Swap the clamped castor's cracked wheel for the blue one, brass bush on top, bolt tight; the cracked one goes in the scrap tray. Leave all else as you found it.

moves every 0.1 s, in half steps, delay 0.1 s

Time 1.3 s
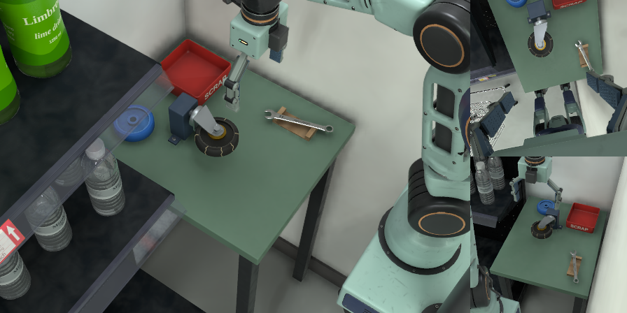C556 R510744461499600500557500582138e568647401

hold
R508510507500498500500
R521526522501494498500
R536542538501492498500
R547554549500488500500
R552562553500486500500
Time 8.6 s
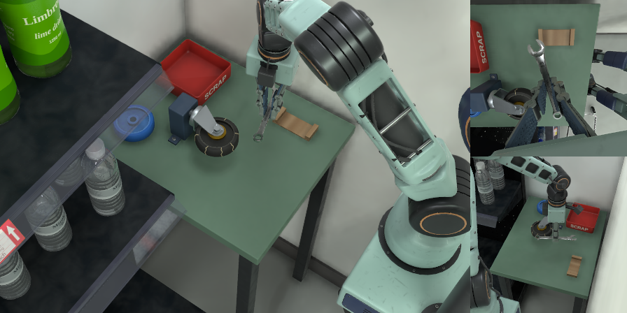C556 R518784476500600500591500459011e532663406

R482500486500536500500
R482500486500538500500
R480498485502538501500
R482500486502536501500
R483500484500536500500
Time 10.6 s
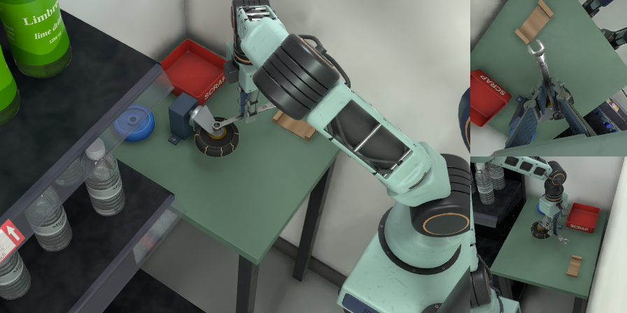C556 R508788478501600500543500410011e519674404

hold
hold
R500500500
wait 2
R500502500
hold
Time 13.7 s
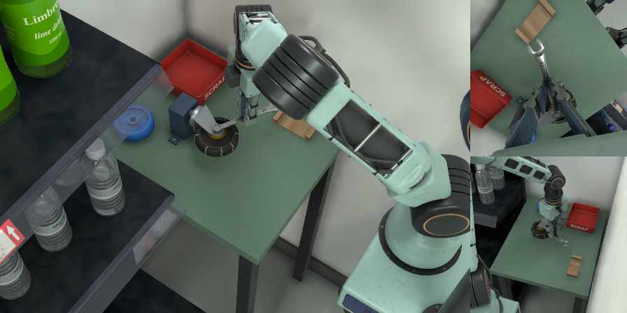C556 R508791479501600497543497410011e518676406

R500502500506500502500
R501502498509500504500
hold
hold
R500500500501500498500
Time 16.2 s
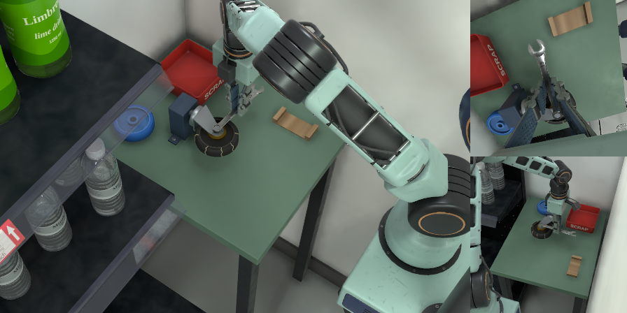C556 R502791486501600500582499443011e520676413

R480502511500468500500e497506507
R481502510502468501500e499504508
R482502508502470501500
R490502504500482500500
hold
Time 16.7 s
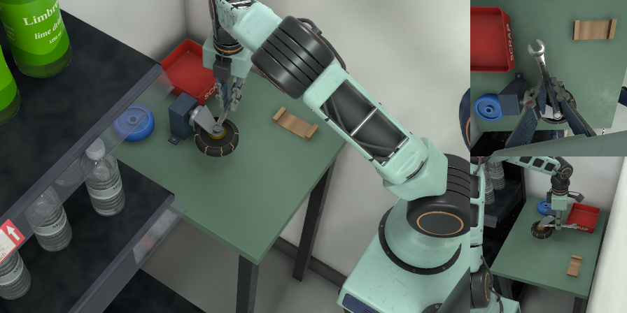C556 R497791488501600500594499467011e519677416

hold
R503500499502506501500
R505500498503510499500
R505500498503508499500
hold
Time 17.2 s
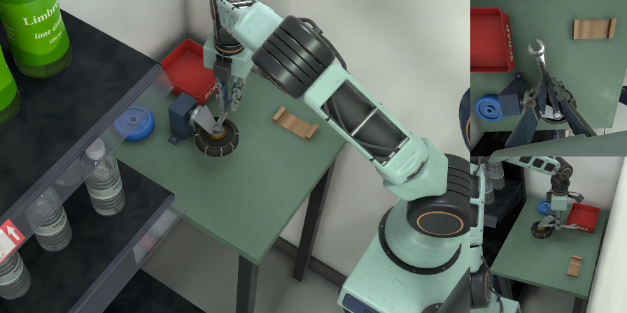C556 R498791488500600501593500462011e520677415

R500500500
R500498500500500500500
hold
R500498500
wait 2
R500496500
R499492502
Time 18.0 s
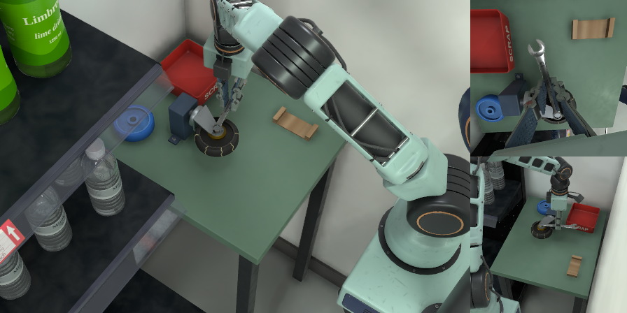C556 R498790488500600501593500462011e520676415

R499484502
R502478501500498500500
R513480501500486500500
R525486502500474500500
R535494503500468500500
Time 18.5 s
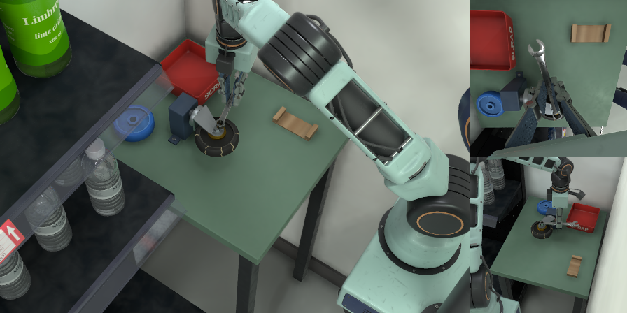C556 R501786488500600501596500472011e523673415

R537498504498466499500
R535500503498464499500
R535500503500464500500
R537498504500464500500
R535498503500464500500
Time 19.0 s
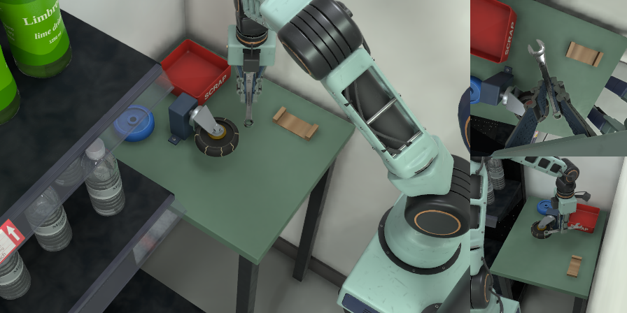C556 R511786489500600501600500505011e530668418

R537500504498464499500e520488508
R535500503498464499500e519490508
R537500504500464500500
R537498504501464498500
R535498503500464500500
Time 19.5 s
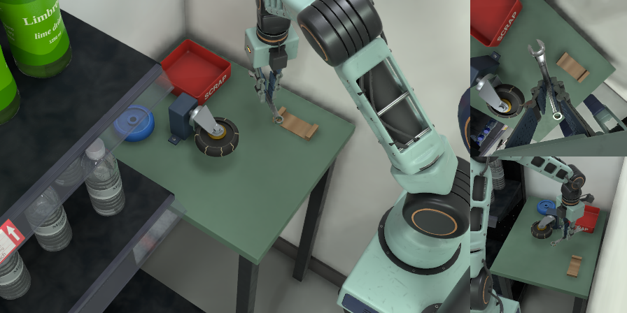C556 R521786491500600500592500539011e536664421

R535500503500464500500
R535500503500464500500
R535500503498464499500
R537500504498464499500
R535502503500464500500
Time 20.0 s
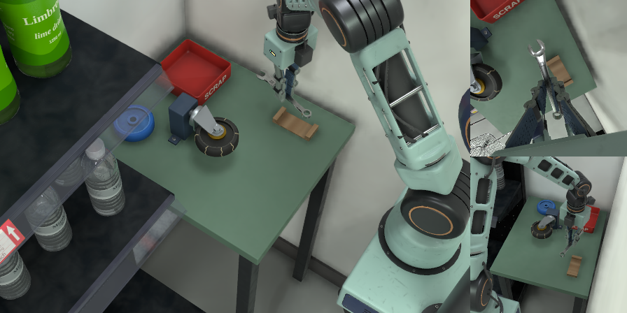C556 R531786492500600500573500568011e543661424

R533506503500464500500
R533514505500464500500
R528528505500464500500
R523544501500466500500
R513566499500470500500
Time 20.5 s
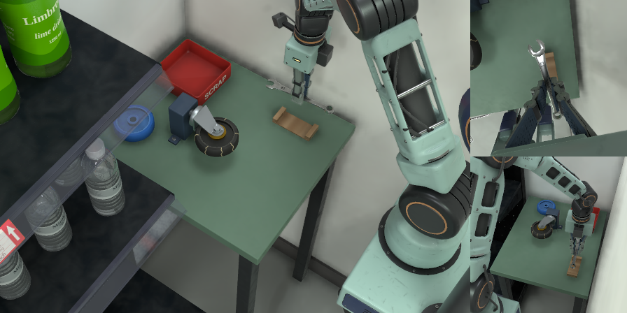C556 R539792493500600500546500589011e548662430

R504582500500474500500e481536546
R500572500500482500500e482534540
R500552500500488500500e490524530
R500534500502494501500e495516522
R500526500e496512516
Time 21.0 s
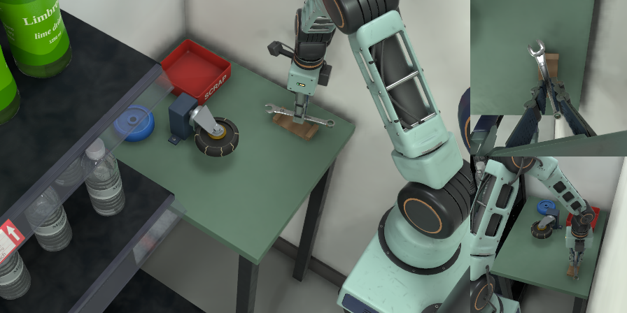C556 R540809493500600500532500595011e544669440

R500522500e497512514
R501520498e497512512
R500512500e497508507
hold
hold
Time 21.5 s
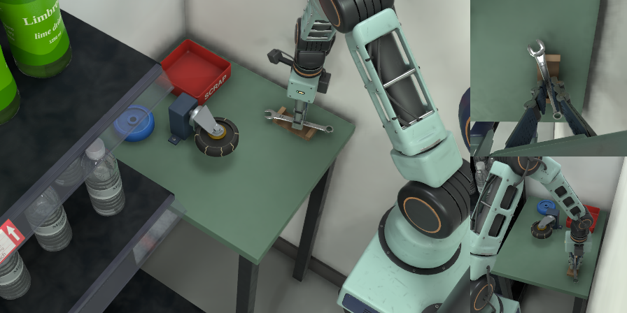C556 R540813493500600500532500595011e544671442

hold
R500502500498500499513
hold
R500500500
hold
R500486500
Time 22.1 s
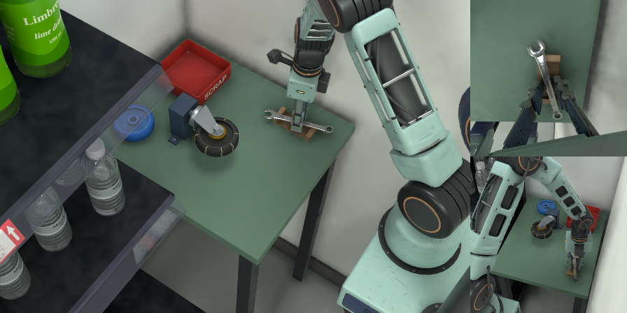C556 R540813493500600500532500595025e543672442

R500464500
R494438498502506501500
R487418495500516500500
R478408491501526498500
R467406486501530498500
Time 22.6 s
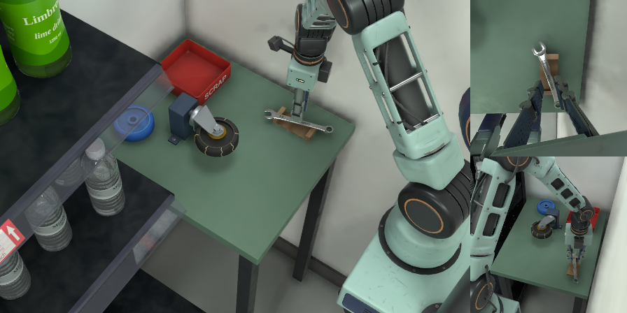C556 R538798492500600500539500592025e546663431

R453424479498534499500
R434458471498536499500
R420484468500538500500
R414498463500538500500e457512463
R413502460500538500500
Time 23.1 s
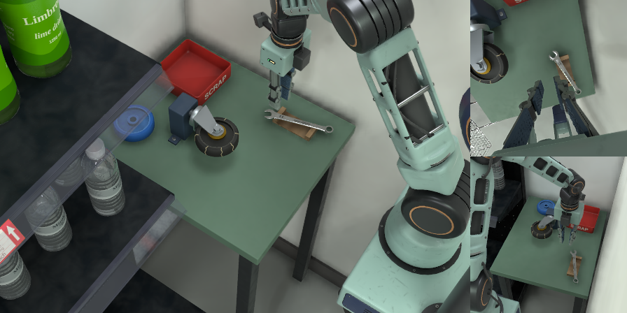C556 R521784484500600500567500574025e541660418

R409504459500538500500
R410504461500538500500
R412504462500538500500
R423504467499534502500
R443504475499524502500
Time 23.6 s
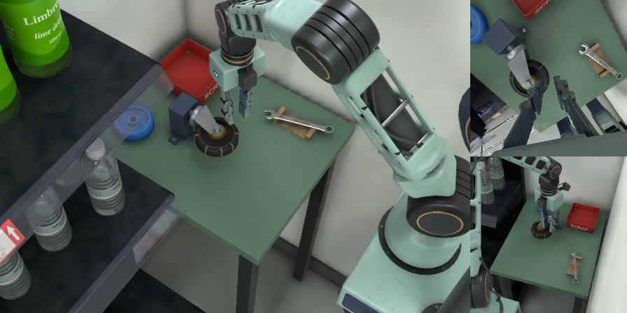C556 R497785473501600500589499546025e530666409

R467502485499516502500
R485500494
hold
hold
hold
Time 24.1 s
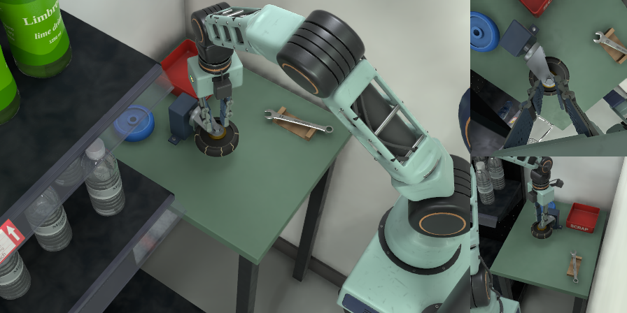C556 R491786471500600500593500537025e528667408

R500508500
R502516501500506500500
R502514501500540500500
R500508500502576501500
R501504498503592499500e473520472
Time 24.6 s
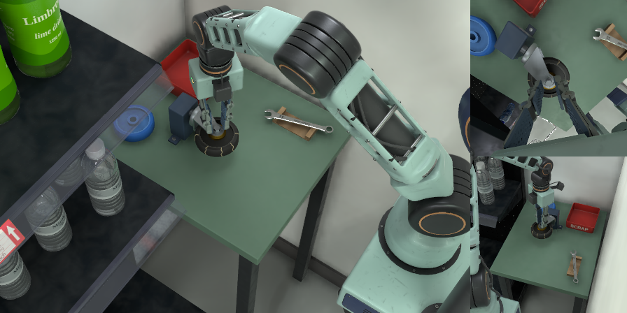C556 R491788471500600500599500517025e525669407

R501504498501596498500
R498504499500596500500
R499504502502596501500
R500504500502596501500
R500504500502596501500e473526476
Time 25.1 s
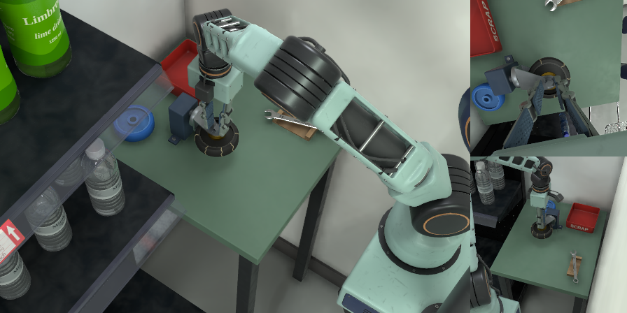C556 R491789471500600500574500433025e518675400

R502504501500596500500
R500504500500588500500
R500502500500554500500
R500500500500518500500
hold
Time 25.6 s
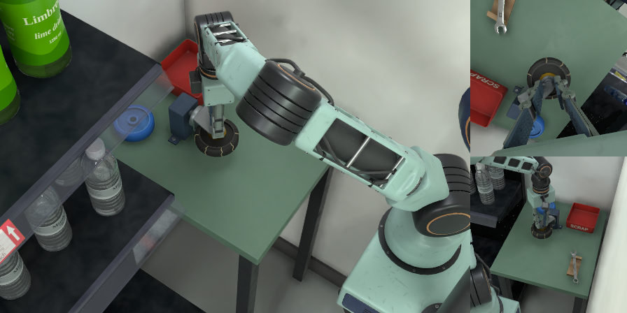C556 R491790471500600500514500401025e514680397

hold
hold
R500504500
hold
R500500500
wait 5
